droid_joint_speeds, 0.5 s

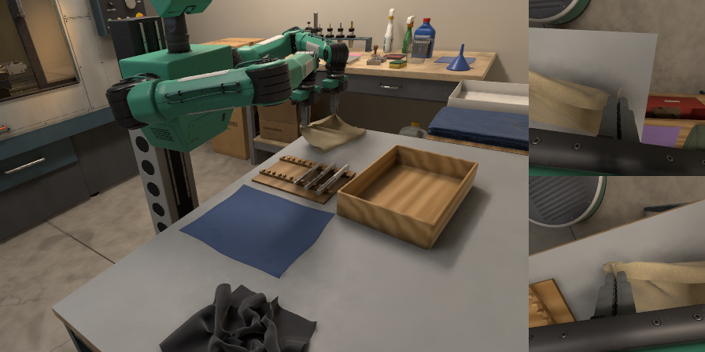R joints 99 -13 -92 90 -81 87 -64, 397 221 85, 0 -1 -100, 24 97 -1, 3. L joints 121 77 -118 124 97 -88 31, 448 387 88, 1 -1 -100, 24 97 0, 2. Torso joints 497. Base. Camera 858 -877 514, -45 76 -48, 87 48 -6

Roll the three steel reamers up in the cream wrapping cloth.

[-0.08, -0.03, -0.09, 0.01, -0.08, -0.08, 0.04, 0.96, -0.13, 0.06, -0.05, 0.05, -0.14, 0.12, 0.00, 0.96, 0.000, 0.000, 0.000, 0.000]
